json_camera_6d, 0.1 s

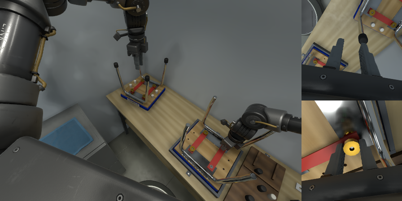R 416 258 670, 8 66 75, 86 -42 29, 27. L -58 -178 601, 1 65 76, 34 -72 61, 29. Base. Camera 752, 0 -65 -76
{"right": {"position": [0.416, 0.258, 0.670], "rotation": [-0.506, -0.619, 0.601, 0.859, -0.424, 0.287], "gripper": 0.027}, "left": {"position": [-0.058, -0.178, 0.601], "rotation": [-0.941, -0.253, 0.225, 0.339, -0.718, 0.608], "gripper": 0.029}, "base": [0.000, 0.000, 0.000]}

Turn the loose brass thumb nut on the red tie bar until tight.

{"right": {"position": [0.416, 0.258, 0.670], "rotation": [-0.059, -0.747, 0.662, 0.995, -0.101, -0.026], "gripper": 0.021}, "left": {"position": [-0.058, -0.178, 0.601], "rotation": [-0.941, -0.253, 0.225, 0.339, -0.718, 0.608], "gripper": 0.029}, "base": [0.000, 0.000, 0.000]}
